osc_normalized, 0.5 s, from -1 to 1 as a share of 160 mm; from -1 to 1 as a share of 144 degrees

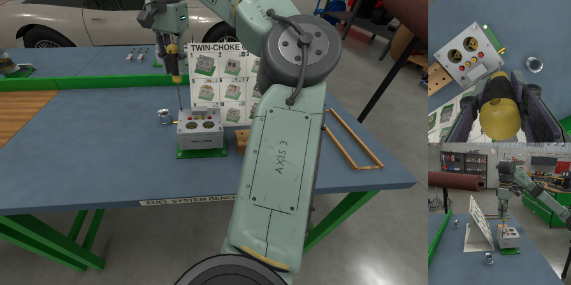R 717 236 1120, 0 0 -100, 30 95 0, 31. Base. Head 13 45. Camera 235 18 1334, 69 15 -70, 22 -98 0

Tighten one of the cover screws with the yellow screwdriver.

[-0.038, -0.003, 0.072, 0.000, 0.000, 0.090, 0.63, 0.000, 0.000, 0.000, 0.000, 0.000]
